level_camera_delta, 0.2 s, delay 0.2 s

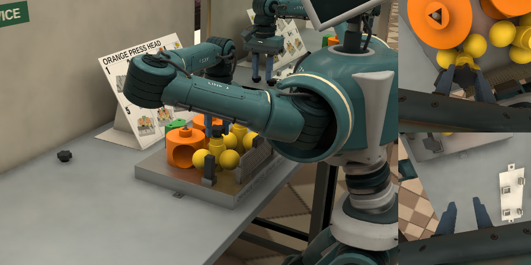R 195 435 1433, 1 100 0, -85 1 52, 31. L 50 494 1140, 0 100 1, 93 0 36, 35. Base. Camera 644, 0 40 92, 100 -1 0

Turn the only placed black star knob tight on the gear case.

R500500500 L500500501500599501465 B500500500
